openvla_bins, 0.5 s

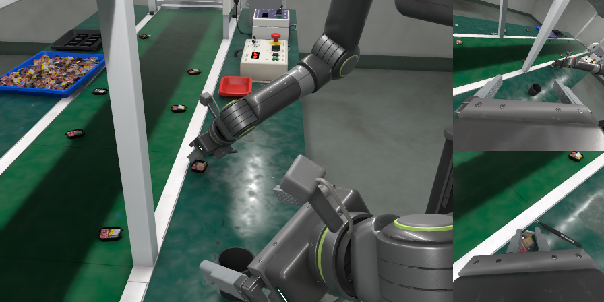R -73 9 1169, -48 38 79, 68 -41 61, 27. L 26 85 490, -54 1 84, 67 -60 44, 110. Camera 1400, 0 -86 -51

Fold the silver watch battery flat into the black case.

132 131 126 173 105 165 88 128 128 128 128 128 128 255
